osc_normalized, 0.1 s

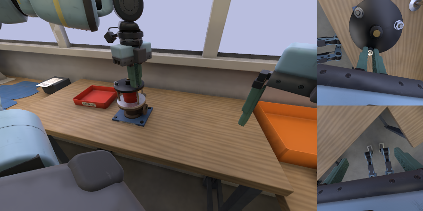R 432 17 207, 0 0 -100, 0 -100 0, 110. L 426 400 168, 0 0 -100, 100 4 0, 12. Camera 203 63 356, 57 58 -58, 71 -70 0

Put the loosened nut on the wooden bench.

[0.000, 0.000, 0.000, 0.000, 0.000, 0.000, -1.00, 0.001, -0.001, 0.008, -0.001, 0.000, 0.126, 0.99]
